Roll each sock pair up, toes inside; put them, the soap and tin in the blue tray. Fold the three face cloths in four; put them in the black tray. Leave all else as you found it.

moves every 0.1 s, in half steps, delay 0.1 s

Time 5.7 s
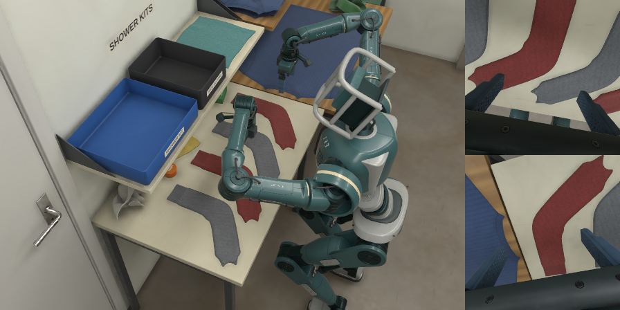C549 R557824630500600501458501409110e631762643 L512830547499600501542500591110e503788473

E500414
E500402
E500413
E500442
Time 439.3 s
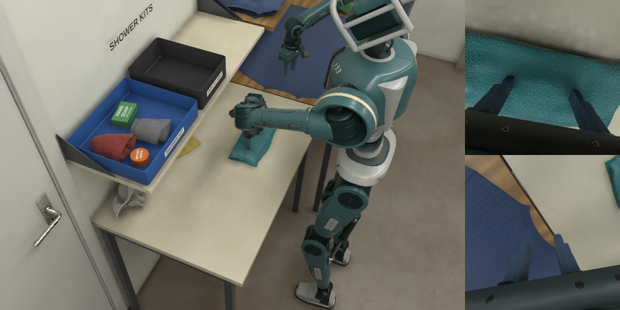C549 R563831656500600500430500429034e628742673 L522865588499600500542500591084e515769526

hold
L501506497500500500496
hold
L501508497497500499496
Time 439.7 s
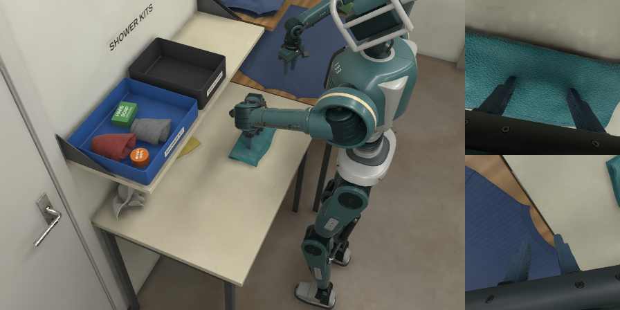C549 R563831656500600500430500429034e628742673 L522865588499600501542500591076e515769526

hold
L499506498500500500496
hold
L499506498500500500496
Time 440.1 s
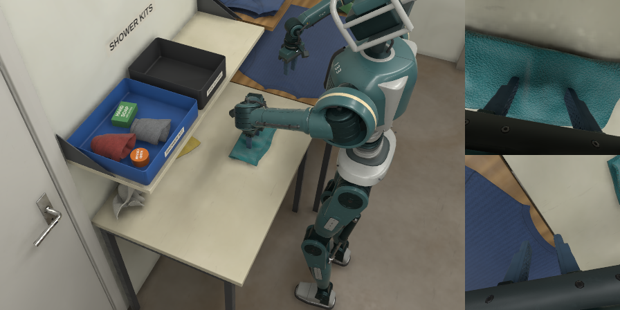C549 R563831656500600500430500429034e628742673 L522865588499600500542500591069e515769526

hold
L501506497500500500496
hold
L501508497497500499496
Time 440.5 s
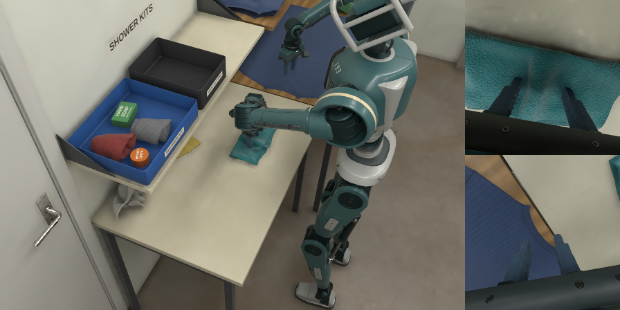C549 R563831656500600500430500429034e628742673 L522865588499600501542500591061e515769526

hold
L499506498500500500496
hold
L499506498500498500496
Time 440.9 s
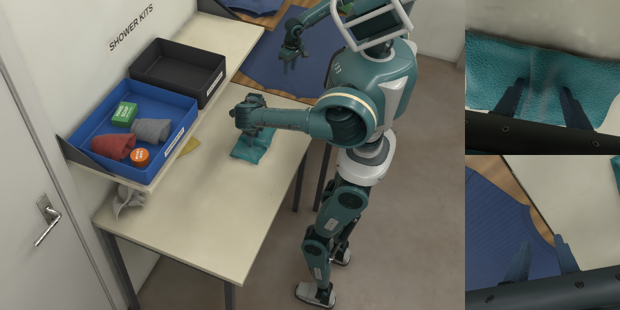C549 R563831656500600500430500429034e628742673 L522865588499600500542500591054e515769526

hold
L501506497500500500496
hold
L501508497499500498496
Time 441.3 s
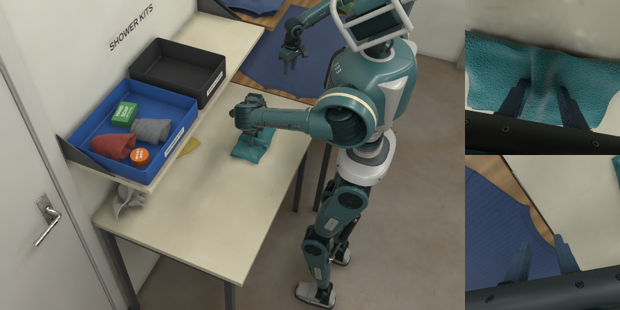C549 R563831656500600500430500429034e628742673 L522865588499600501542500591047e515769526

hold
L499506498498500501496
hold
L499508498500500500496
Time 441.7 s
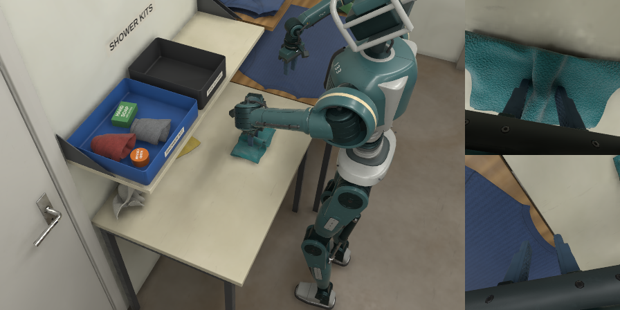C549 R563831656500600500430500429034e628742673 L522865588499600500542500591040e515769526

hold
L501506497500500500496
hold
L501508497498500501496
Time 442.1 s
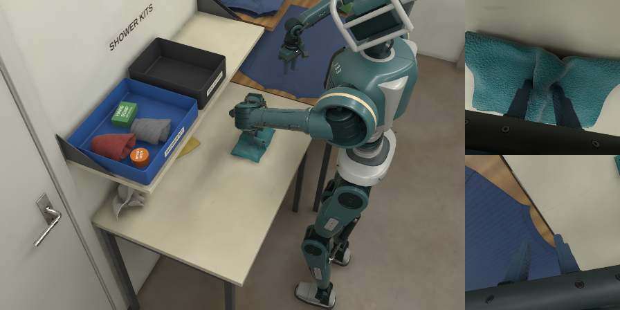C549 R563831656500600500430500429034e628742673 L522865588499600501542500591033e515769526

hold
L501506497499500498496
hold
L499508498500500500496
